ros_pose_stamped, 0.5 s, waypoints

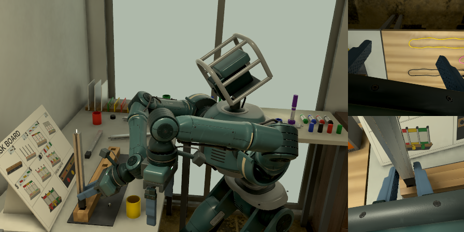R 604 13 98, 72 -44 -53, -52 -85 0, 26. L 497 355 245, 0 0 -100, 70 71 0, 110. Base. Camera 811 1004 763, -43 -82 -37, -89 45 3
right_pose: {position: {x: 0.6044, y: 0.0134, z: 0.0984}, orientation: {x: 0.841, y: -0.238, z: 0.467, w: 0.131}}
right_gripper: {position: 0.0262}
left_pose: {position: {x: 0.4965, y: 0.3546, z: 0.2448}, orientation: {x: 0.381, y: 0.925, z: -0.001, w: 0.002}}
left_gripper: {position: 0.1100}
base: {forward: 0.0000, left: 0.0000, turn_left: 0.000}

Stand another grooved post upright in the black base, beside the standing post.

right_pose: {position: {x: 0.6042, y: 0.0134, z: 0.0978}, orientation: {x: 0.841, y: -0.239, z: 0.468, w: 0.131}}
right_gripper: {position: 0.0364}
